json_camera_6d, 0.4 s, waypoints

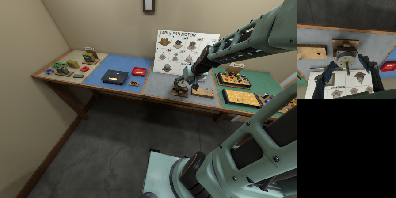R 221 -102 651, -5 20 98, -99 10 -7, 88. Base. Camera 522, 0 -63 -78
{"arm": {"position": [0.221, -0.102, 0.651], "rotation": [0.111, 0.975, -0.191, -0.993, 0.100, -0.070], "gripper": 0.088}, "base": [0.000, 0.000, 0.000]}

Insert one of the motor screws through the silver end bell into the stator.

{"arm": {"position": [0.231, -0.137, 0.604], "rotation": [0.058, 0.958, -0.281, -0.998, 0.044, -0.054], "gripper": 0.049}, "base": [0.000, 0.000, 0.000]}
